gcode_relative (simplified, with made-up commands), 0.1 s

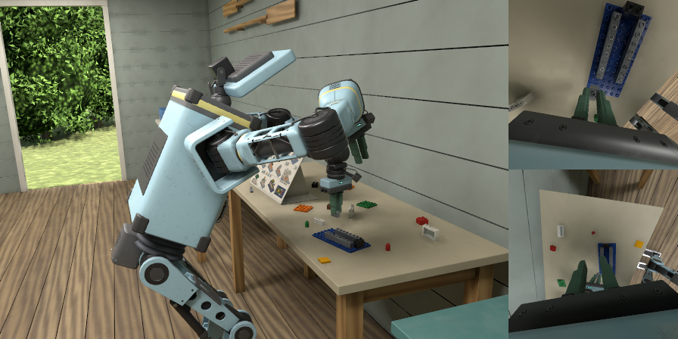R 474 -298 324, 31 0 -95, -88 -38 -29, 24. L 494 -102 92, 0 0 -100, -97 -26 0, 14. Base. Camera -245 -1464 615, 30 93 -23, 95 -31 -4

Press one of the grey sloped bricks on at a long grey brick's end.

T2 G91 G1 X-2.4 Y0.6 Z-5.7 A0.0 B0.0 C-0.2 S0.4
